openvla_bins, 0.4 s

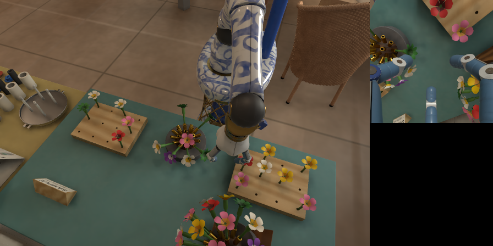R 125 91 709, -1 47 88, -7 88 -47, 62, tips 0 -39 147, 33 20 147, -34 19 147. Base. Camera 867, -1 -59 -81

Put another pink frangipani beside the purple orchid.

169 174 158 103 123 112 112 128 128 128 128 128 128 128 128 128 128 128 128
